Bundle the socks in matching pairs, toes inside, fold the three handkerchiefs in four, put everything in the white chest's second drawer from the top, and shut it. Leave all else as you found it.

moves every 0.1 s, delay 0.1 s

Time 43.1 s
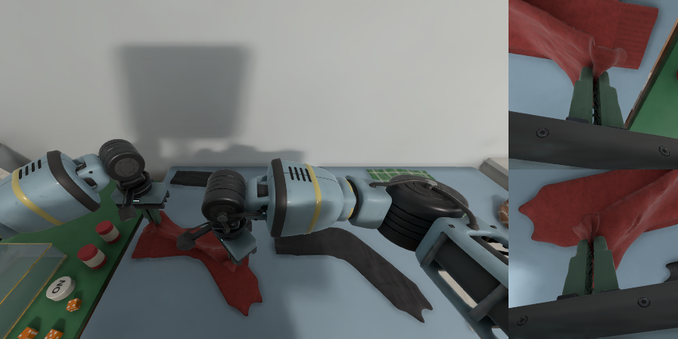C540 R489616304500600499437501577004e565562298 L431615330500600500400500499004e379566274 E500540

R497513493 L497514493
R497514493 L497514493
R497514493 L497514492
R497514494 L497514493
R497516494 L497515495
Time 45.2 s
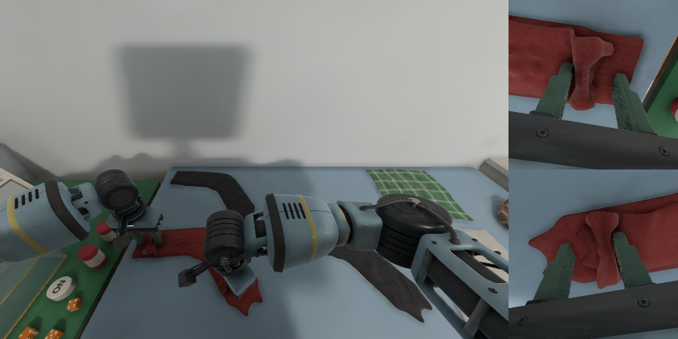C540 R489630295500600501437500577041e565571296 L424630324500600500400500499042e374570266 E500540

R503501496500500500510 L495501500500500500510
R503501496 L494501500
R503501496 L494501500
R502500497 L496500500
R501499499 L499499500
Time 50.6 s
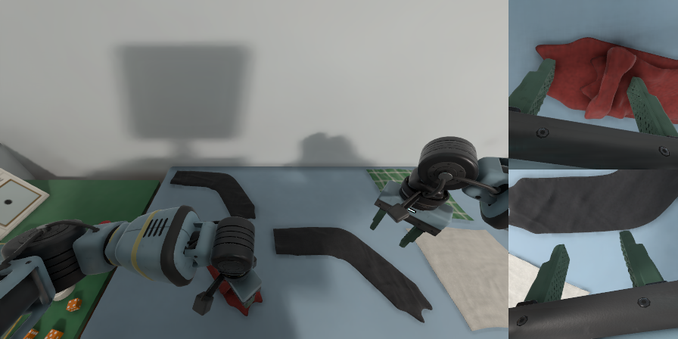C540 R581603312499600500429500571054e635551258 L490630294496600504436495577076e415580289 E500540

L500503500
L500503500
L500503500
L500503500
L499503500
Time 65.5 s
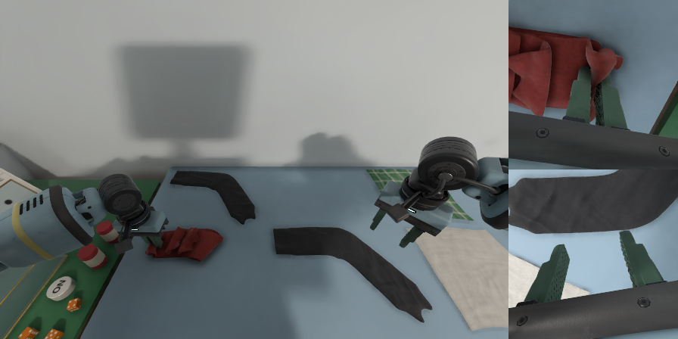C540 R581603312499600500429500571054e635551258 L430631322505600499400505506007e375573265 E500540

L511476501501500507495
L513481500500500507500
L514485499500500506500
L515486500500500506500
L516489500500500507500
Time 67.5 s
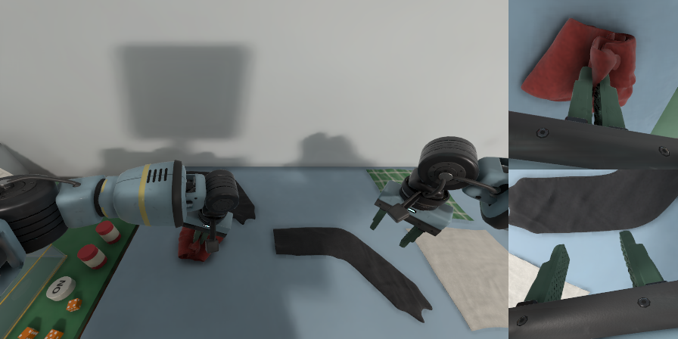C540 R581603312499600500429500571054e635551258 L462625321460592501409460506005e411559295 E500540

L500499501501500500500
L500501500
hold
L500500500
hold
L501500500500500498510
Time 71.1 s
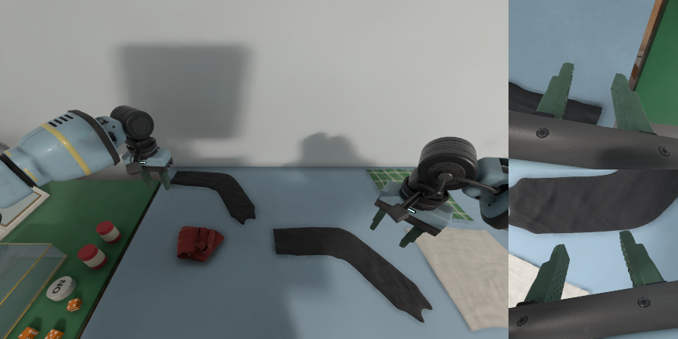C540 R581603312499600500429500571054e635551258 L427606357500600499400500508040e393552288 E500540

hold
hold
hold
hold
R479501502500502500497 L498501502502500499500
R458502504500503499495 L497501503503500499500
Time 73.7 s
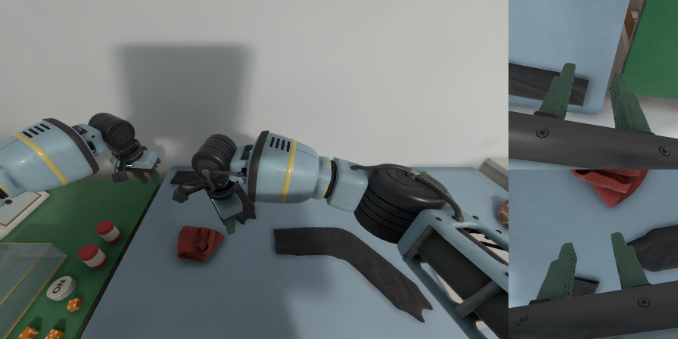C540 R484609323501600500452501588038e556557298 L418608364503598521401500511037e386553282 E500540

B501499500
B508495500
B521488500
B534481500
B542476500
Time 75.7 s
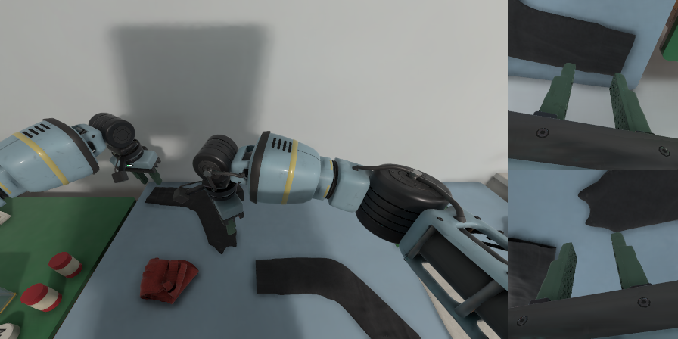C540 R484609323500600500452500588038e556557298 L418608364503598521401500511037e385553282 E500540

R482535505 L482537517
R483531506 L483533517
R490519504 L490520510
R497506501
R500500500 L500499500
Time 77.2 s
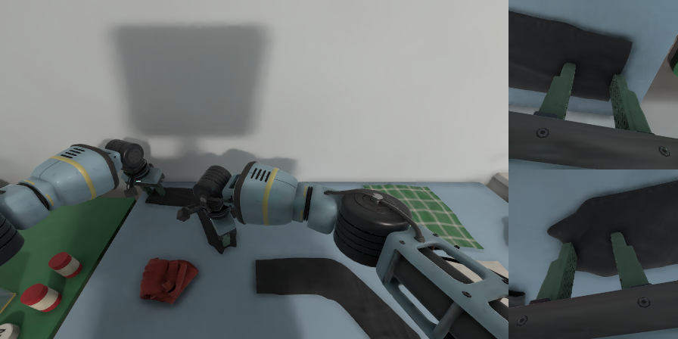C540 R478631328499600500452500588038e547567295 L411630372502598521401500511037e394563286 E500540

hold
R500501500 L500501500
R500503500 L500503500
R500504500 L500504501
R500504500 L500503501
R500503500 L500503501500500500497
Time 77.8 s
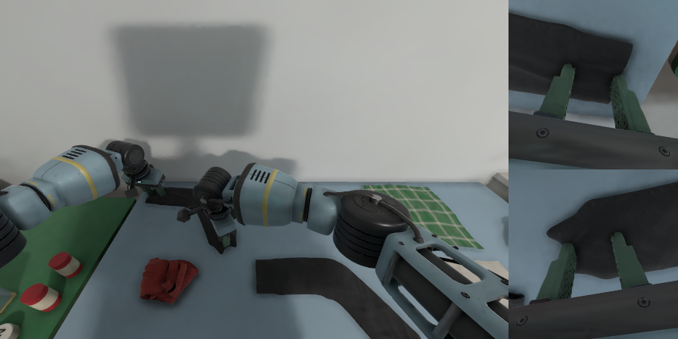C540 R478632328499600500452500588038e547568295 L411631372502598521401500511037e395564286 E500540

R500503500500500500497 L500504500
R500504500
R500505500
hold
R500504500499500500495 L500504501500500500496
R500504501 L501504501
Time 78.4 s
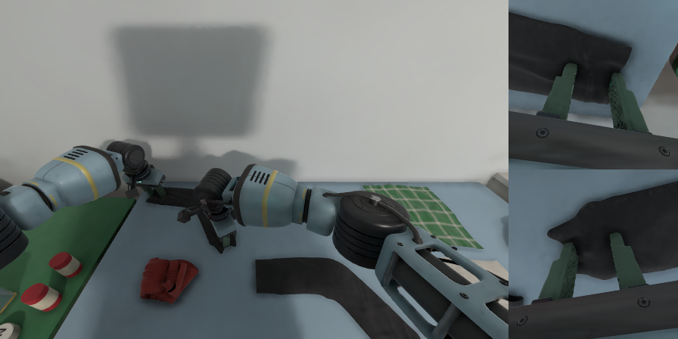C540 R478633328499600501452499588035e547568295 L411632373502598521401499511034e395564287 E500540

R500503502500500500494 L502504500500500500493
R499503503 L503504500
R499503503500500499494 L502504500499499500494
R499503503 L503504500
R499503503499500500494 L503504499500500500494
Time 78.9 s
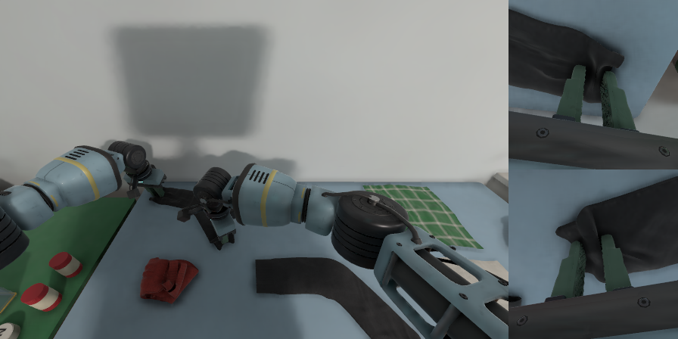C540 R477633329499600501452499588018e546568295 L412632373502598521401499511018e396564287 E500540

R498503504 L504504499
R498503503500500500496 L503504499499500500496
R498503503 L503504500
R499503503500500500495 L503504500500500500495
R499503503 L503504500
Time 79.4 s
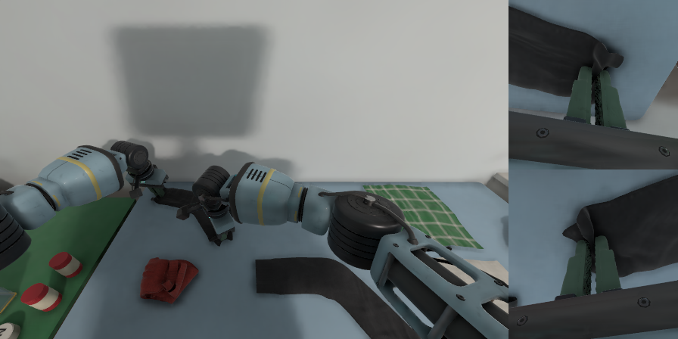C540 R477633330499600500452500588007e544568295 L413632373501598521401499510006e396564287 E500540

R499503503 L502504499
R499503503 L502504500
hold
L501505500
hold
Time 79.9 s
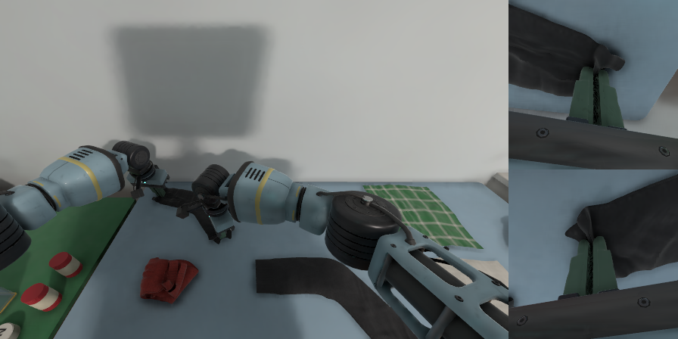C540 R476633331499600500452499588003e543568294 L415632373501598521401499511003e396565287 E500540

L500504500
hold
R500504501
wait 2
R499490501 L501492499
R499477501 L501480498499500499500
R498468501500500499500 L501471498
R500468500 L502470497
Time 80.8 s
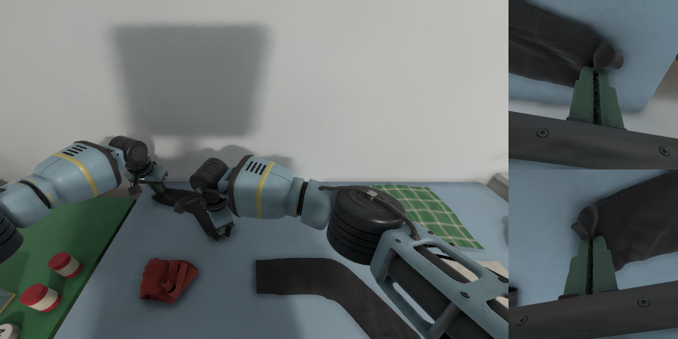C540 R476627331499600500452500588003e544565295 L415626372502598521401500510003e394563286 E500540

R504467494 L505469493
R509468489 L508468489
R511467486 L511467486
R511468485 L511468486e490484495
R510467485 L511467486e492483497
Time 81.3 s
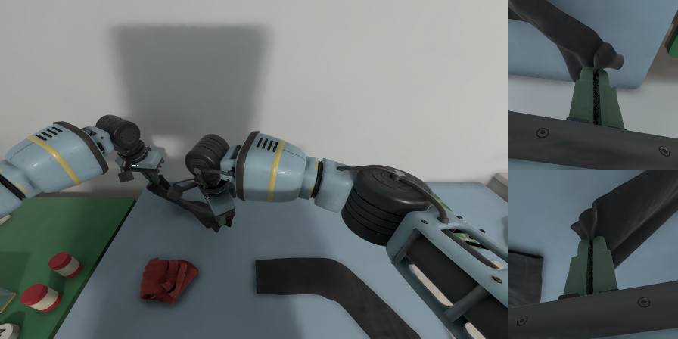C540 R479609327500600501452499588003e549557298 L419609367502598521401500511003e389556284 E500540

R511470486 L512470487e494486497
R520481488 L518481486497499500500
R529493489499499500500 L525492486495498500500
R533499490499498500500 L531499486495498500500
R534499490499497500500 L531499486495498500500
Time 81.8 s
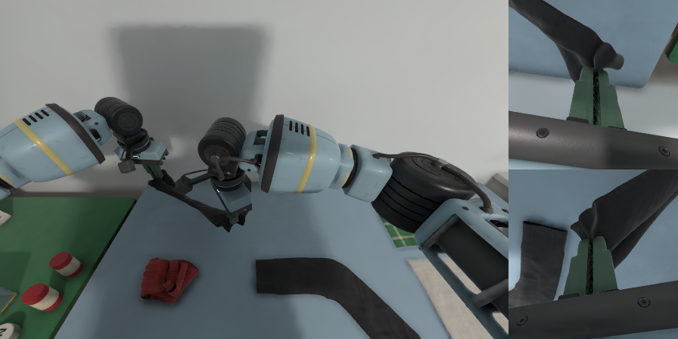C540 R490599320500600500451500587003e561552299 L429599359502599516400500509003e387551284 E500540

R533498489499497499500 L529498486495498500500
R533499489500498499500 L529498486495498500500
R533499490500498500500 L529499486495498500500
R533499490499498500500 L530499486495498500500e514498509
R533498490499498500500 L530498486496498500500e514496509
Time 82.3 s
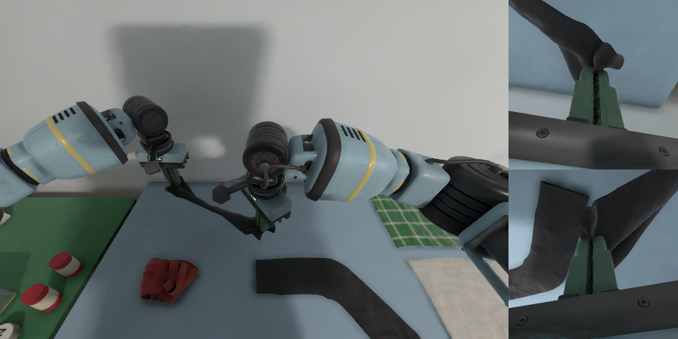C540 R508598314500600500447500585003e580553298 L445598351501600508400501505003e394551288 E500540

R533498489500497499500 L529498486495498500500e515497509
R533498489500497499500 L529498486495497500500
R531498490 L527498487496497501500
R519499494499499500500 L517499491497499500500
L506500497
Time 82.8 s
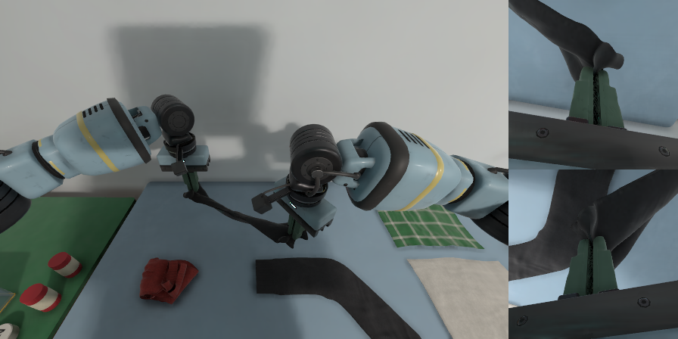C540 R525596308500600500444500583003e597553292 L460596344500600500400500501003e402549292 E500540

hold
R499500501
hold
hold
hold
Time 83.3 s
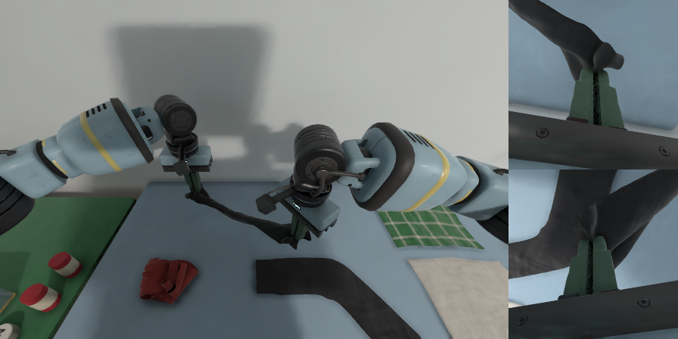C540 R525596308500600500443501582003e598553291 L460596344501600499400501501003e403549293 E500540

hold
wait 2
B498497500
B496492500
L501500499 B494487500
B493482500
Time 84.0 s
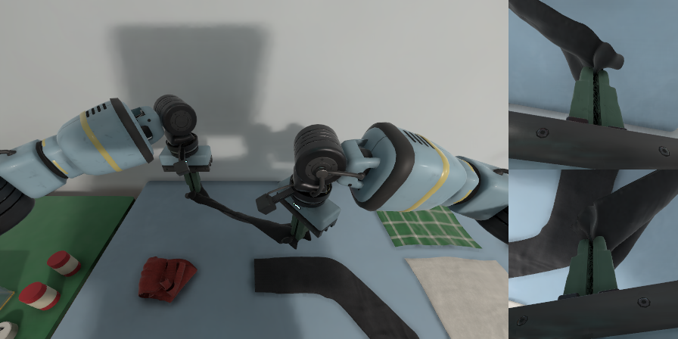C540 R525596308501600500443501582003e598553291 L460596344501600499400501501003e403549293 E500540

B491478500
B489474500
B487471500
B486468500
B485466500
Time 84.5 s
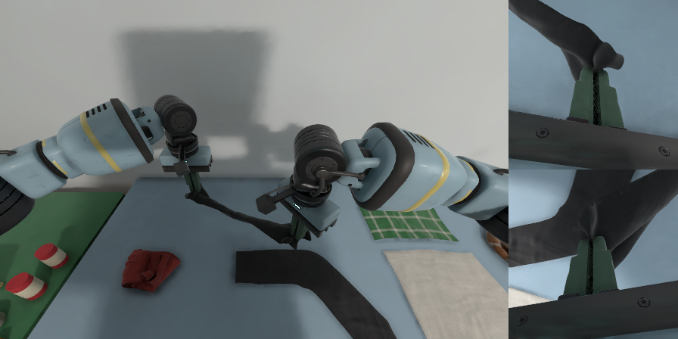C540 R525596308500600500443501582003e597553292 L460596344501600499400501501003e401550294 E500540

B484464500
B484463500
B484462500
B484463500
B484463500
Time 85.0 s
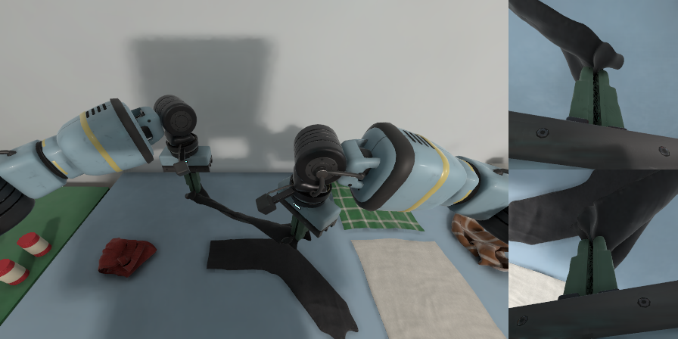C540 R525596308500600500443500582003e596553292 L460596344501600499400501501003e400550294 E500540

B485465500
B486467500
B487471500
B488474500
B490478500
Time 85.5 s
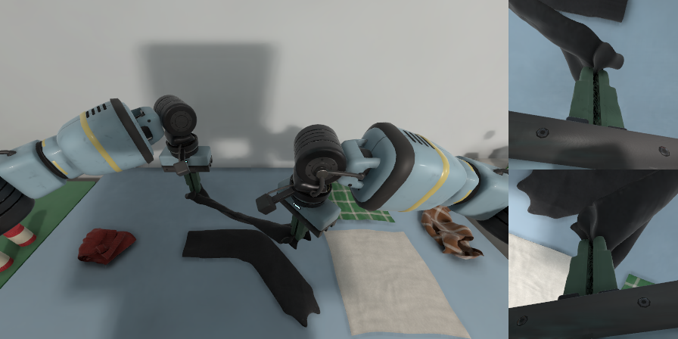C540 R525596308500600500443500582003e597553292 L460596344501600499400501501003e401550293 E500540

B492481500
B494486500
B496491500
hold
hold
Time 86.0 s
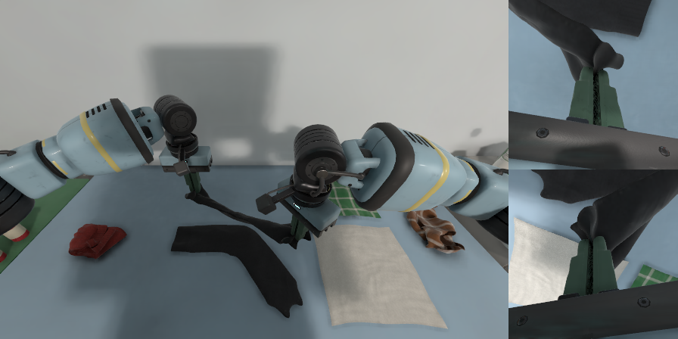C540 R525596308500600500443500582003e598553292 L460596344501600499400501501003e402550293 E500540

hold
hold
hold
hold
hold
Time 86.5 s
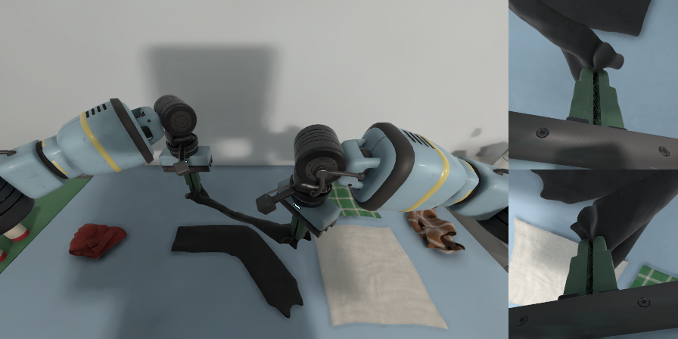C540 R525596308500600500443501582003e598553291 L460596344501600499400501501003e402550293 E500540

R500508499 L499508499
R501517497 L499515497
R501521496 L499519496501500501500
R501519496 L499518496
R498517494500499501500 L498516493
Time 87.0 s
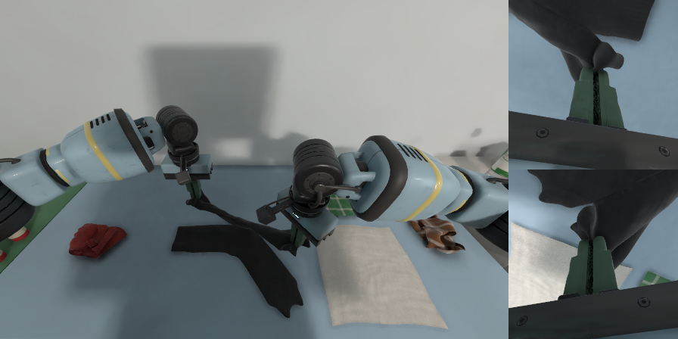C540 R525603307500600500443501582003e599556291 L460602342500600500400500501003e402552292 E500540

R496514491 L496513490
R494512489500500500500 L494512489
R494512489 L493512489
R494512489 L494513489
R494513489 L495513489
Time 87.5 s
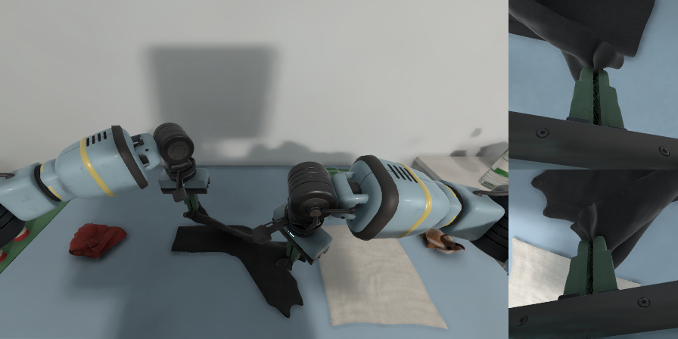C540 R523610302500600500443500582003e599561290 L457610337500600500400500501003e397556289 E500540

R495513490 L495513490
R496514491 L495514491
R496514492 L496514492
R496514492 L496514492
R496514492 L496514492e494503495
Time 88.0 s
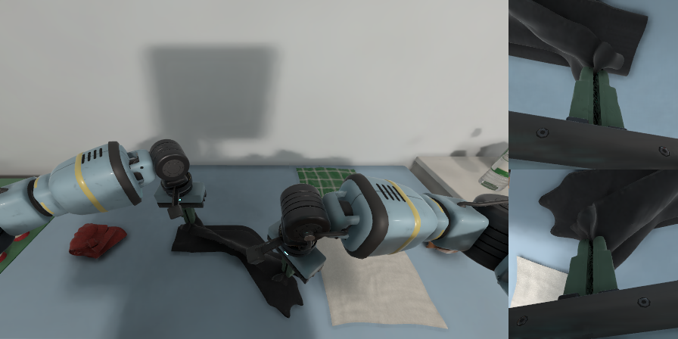C540 R520618297500600500443500582003e597565290 L454617332500600500400500501003e393560286 E500540

R496515492 L496514493
R497516494 L496516494
R497518495 L497519494
R497519496 L498519495
R498518496 L498518496
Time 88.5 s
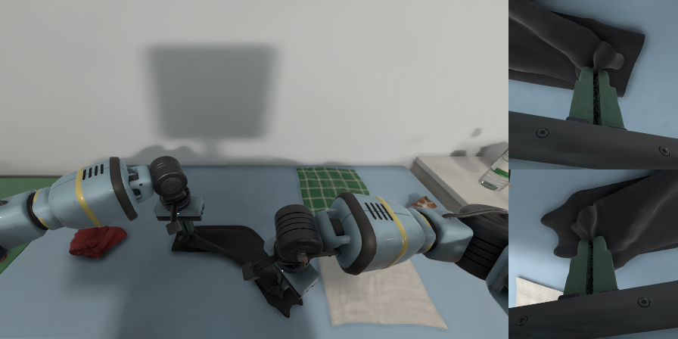C540 R518627294500600500443500582003e595570289 L453626329500600500400500501003e391563284 E500540

R499511497 L498511497
L499504499
hold
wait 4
R500501500
L500501500
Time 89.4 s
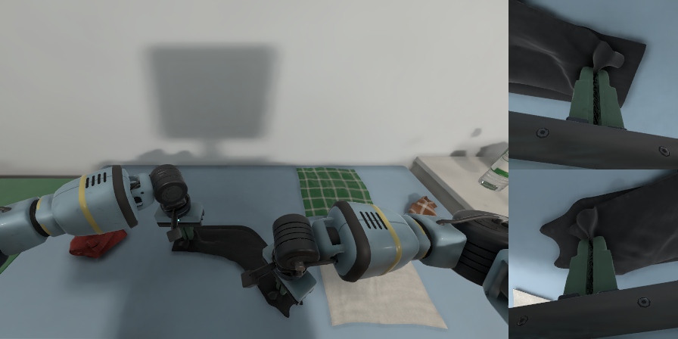C540 R518630293500600500443500582003e594573288 L452630328500600500400500501003e390566283 E500540

R500502500
L500501500
R500501500 L500501500
R500501500 L500502500
R500502500
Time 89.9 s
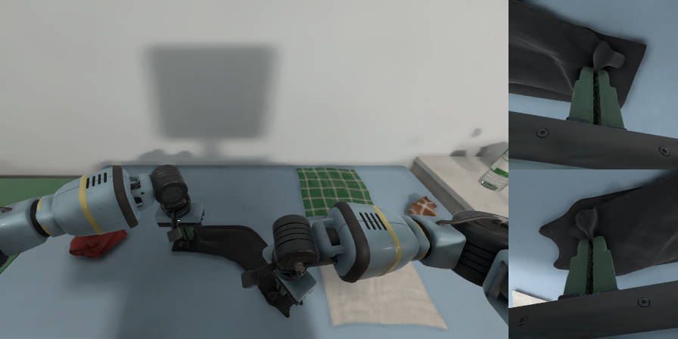C540 R518631293500600500443500582003e594573288 L452630328500600500400500501003e390566283 E500540

R500502500500500500510 L500501500500500500510
R500501499500500500507 L499501500500500500506
R501500498500500500506 L498501500500500500508
R502499497 L497499500
R502499497500500500507 L496498500500500500505
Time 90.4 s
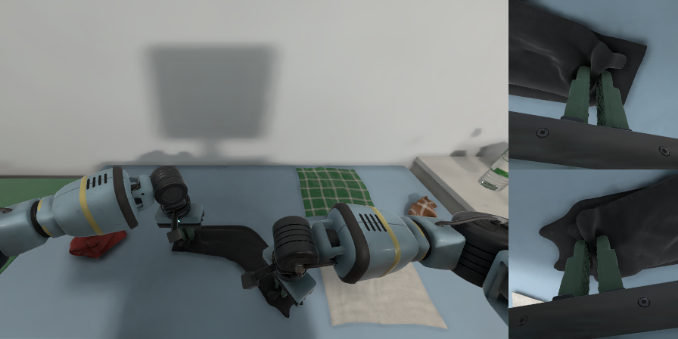C540 R518632292500600500443500582013e595574288 L452631328500600500400500501015e390566283 E500540

R502499498 L496499500
R502499498500500500505 L497499500500500500506
R502500498 L497500500
R502501497500500500506 L497500500500500500505
R502501497 L497501500
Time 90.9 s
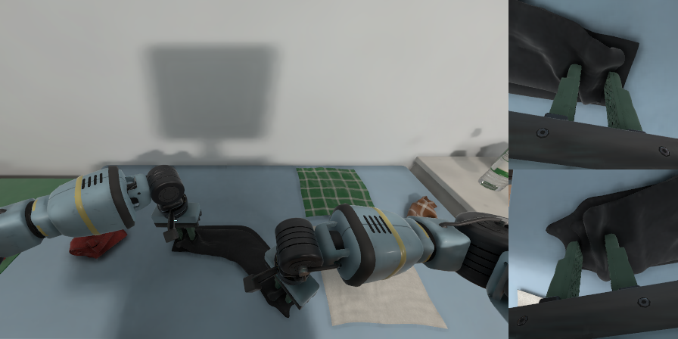C540 R519631291500600500443500582025e596574287 L450630328500600500400500501026e389566282 E500540

R502501497500500500505 L497502500500500500505
R502501498 L496502500
R502501498500500500506 L496501500500500500506
R502501498 L497501500
R501502497 L498502500
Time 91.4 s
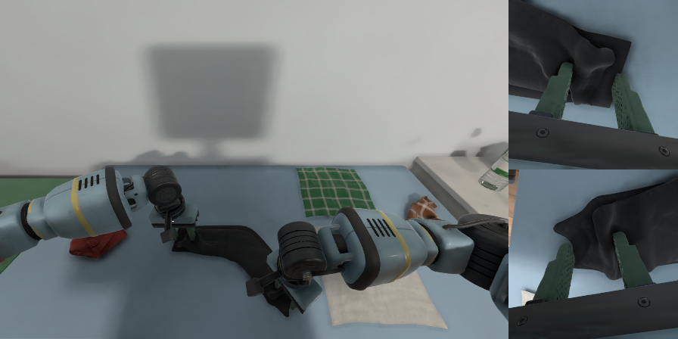C540 R520632290500600500443500582042e597574287 L448631328500600500400500501042e388566281 E500540

R501502498
L499501500
R500501500
hold
hold
R500497500 L500497500
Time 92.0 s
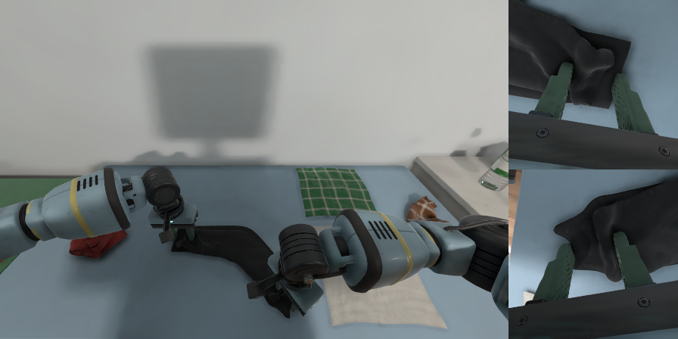C540 R521632289500600500443500582042e597574287 L447631328500600500400500501042e387566281 E500540

R500492500 L499493500
R500490500 L500490501
R500490500 L498489500
R499494502502499501500 L490486500500500499500
R497497505503498502503 L479481500500500497500
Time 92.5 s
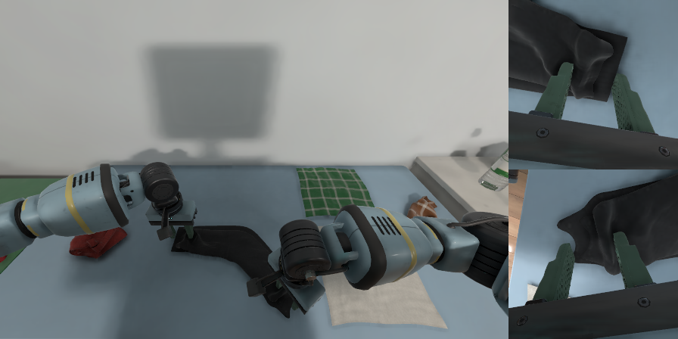C540 R521629289500600500443500582042e597573287 L447628328500600500400500501042e387565281 E500540

R495499506504498502500 L474478500500500496500
R495500505504498502500 L473479499500500497500
R497503503 L470481496500500498500
R499506501 L467482493
R500508500 L465482492
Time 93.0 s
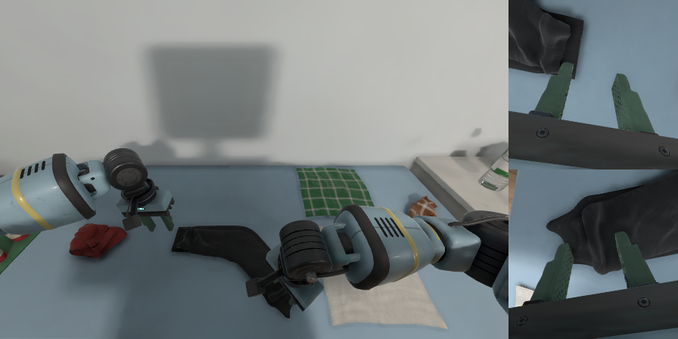C540 R519628291496600506440493580045e597572287 L434617327505600500400505501042e376560273 E500540

R500507500 L468484492
R500504500 L480490495
L493497498
hold
hold
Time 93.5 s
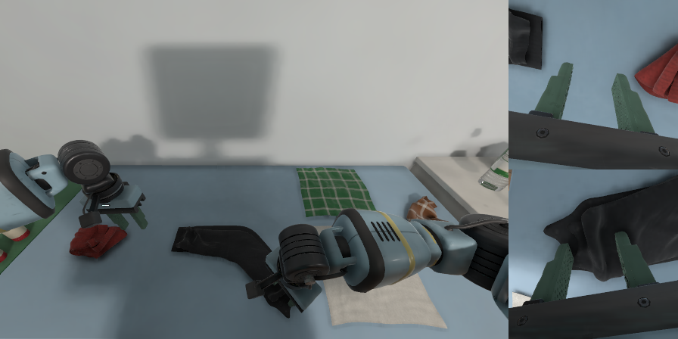C540 R519631291497600506440494580045e597574287 L421611324505600500400505501042e369556264 E500540

R500501500
R500502500
R500503500
R500503501
R500503500
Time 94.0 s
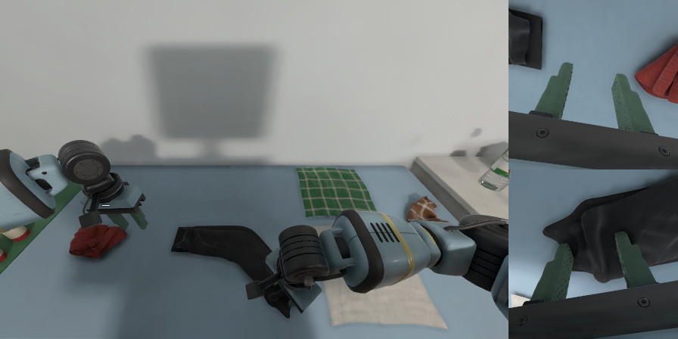C540 R519632291497600506440493580045e597574287 L421611324505600500400505501042e369556264 E500540

R500503500
R500503500
R500503500
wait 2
R499503500500500501493
R499503501
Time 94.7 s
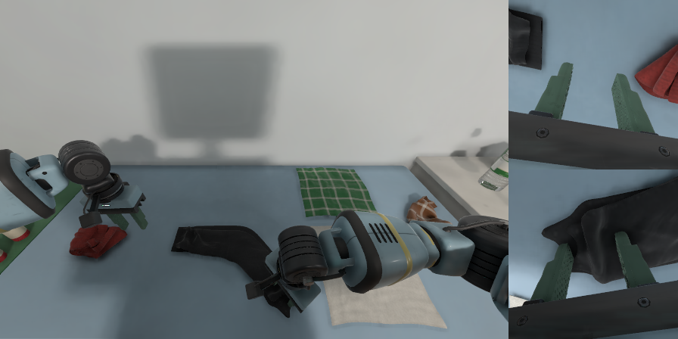C540 R519632292497600506440494580045e597575287 L421611324505600500400505501042e369556264 E500540

R498502502500500500493
R498502503
R498502503500500500494
R498502503
R498502503500500501493
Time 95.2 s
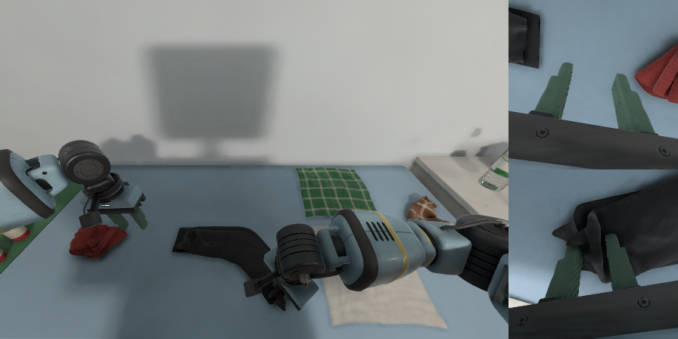C540 R518632293497600505440494580026e596575287 L421611324505600500400505501042e369556264 E500540

R498502504
R499503503500500500494
R498503503
R499502503500500500495
R499502503
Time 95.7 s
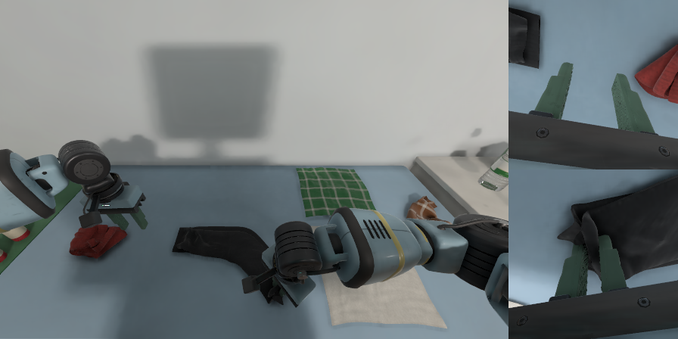C540 R516632294496600506440493580008e595575287 L421611324505600500400505501042e369556265 E500540

R499503503500500500495
R498503503
R499502503
hold
R500503501
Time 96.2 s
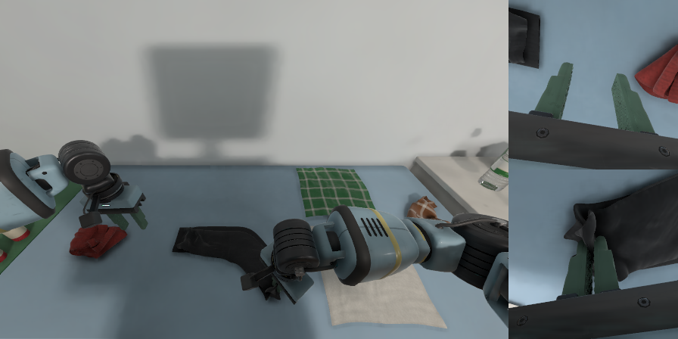C540 R516632295496600506440493580004e595575288 L421611324505600500400505501042e369556264 E500540

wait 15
R498493502499498499500
R495486504498497498500
R494483505498496498500
R494482505498496498500
R491481507497495497500
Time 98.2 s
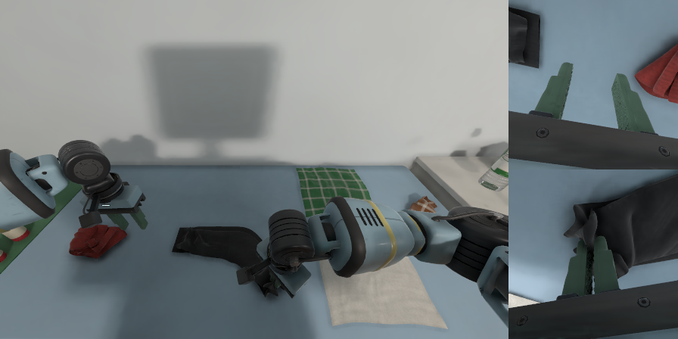C540 R514628296497600504437495578004e592572290 L421611324505600500400505501042e369556264 E500540

R487482510496494497500
R485485513496493497500
R483486514497492497500
R482488515497492496500
R481491516497493496500
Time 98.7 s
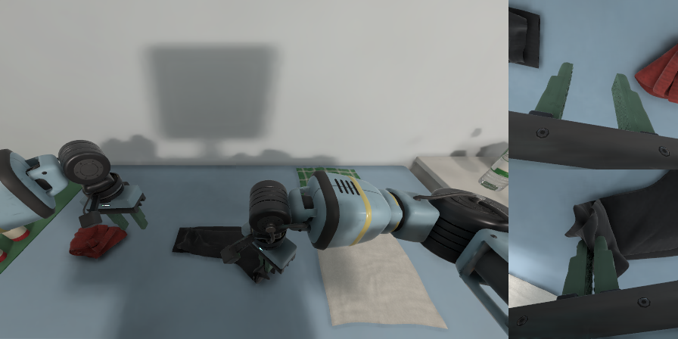C540 R507619302502600497429504570004e582566295 L421611324505600500400505501042e369556264 E500540

R479494517497493497500
R479495517498493497500
R479497517498493496500
R479500516498492496500
R479503517498492496500
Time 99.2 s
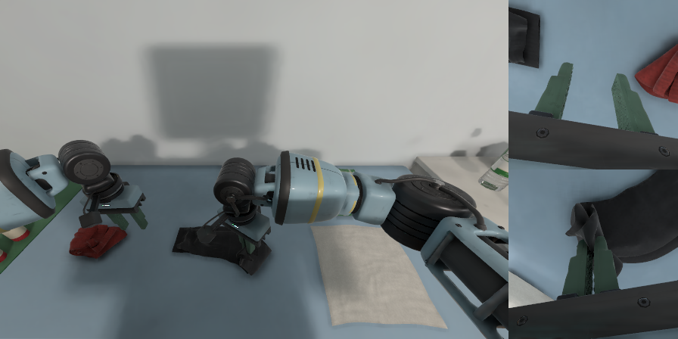C540 R496615311510599493421512560004e566562298 L421611324505600500400505501042e369556264 E500540

R481505517498493496500
R482507516498493497500
R482509514498493497500
R483512513498493496500
R485515512498493496500
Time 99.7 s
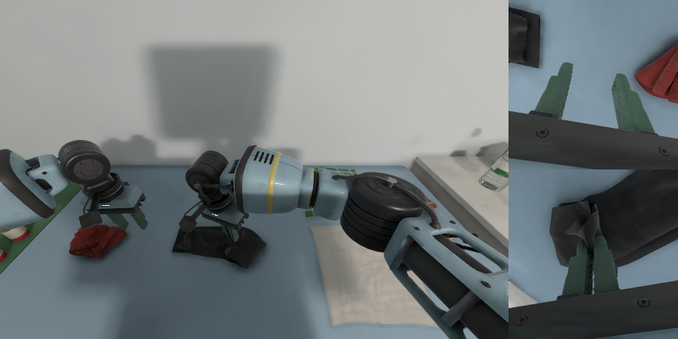C540 R486618320518598490415521548004e547560297 L421611324505600500400505501042e369556264 E500540

R490516509499494497500
R494516506499495498500
R495516504499496498500
R496514503500497498500
hold
